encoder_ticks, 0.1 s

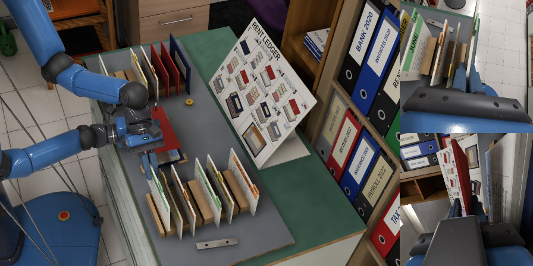R joints -47 -7 79 66 39 29, 490 40 90, 98 21 0, 0 0 -100, 26. L joints -38 18 93 19 -78 150, 489 -193 158, 22 -58 -78, -93 -36 0, 9. Torso joints 803. Base. Camera 552 -1041 1309, 5 66 -75, 100 -2 5
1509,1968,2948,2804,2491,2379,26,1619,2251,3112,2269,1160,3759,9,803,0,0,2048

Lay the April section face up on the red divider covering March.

1509,1980,2908,2773,2503,2420,40,1629,2272,3183,2289,1085,3787,0,803,0,0,2048
